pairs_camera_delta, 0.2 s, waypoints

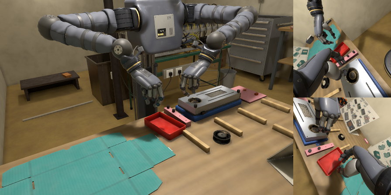R 20 17 801, 4 90 43, 88 17 -44, 20, tips 16 29 125, 24 64 125, 6 65 125, -10 40 66, -21 39 60. L 181 -24 884, 5 90 43, 88 -24 41, 20, tips 15 -29 124, 24 -65 126, 7 -64 125, -10 -40 66, -21 -39 60. Base. Camera 468, -4 -90 -43

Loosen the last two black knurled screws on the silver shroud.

R: position x=+26 y=-3 z=+5 rotation rx=+0.6 ry=+12.7 rz=+6.0 grip=+1 thumb thumb_x=+0 thumb_y=+0 thumb_z=+0 index index_x=+0 index_y=+1 index_z=+0 middle middle_x=+0 middle_y=+1 middle_z=+0 ring ring_x=+0 ring_y=+0 ring_z=+0 little little_x=+0 little_y=+0 little_z=+0 | L: position x=+32 y=-6 z=+9 rotation rx=+0.8 ry=+14.5 rz=+6.8 grip=+1 thumb thumb_x=+0 thumb_y=+1 thumb_z=+0 index index_x=+0 index_y=-1 index_z=+0 ring ring_x=+0 ring_y=+0 ring_z=+0 little little_x=+0 little_y=+0 little_z=+0
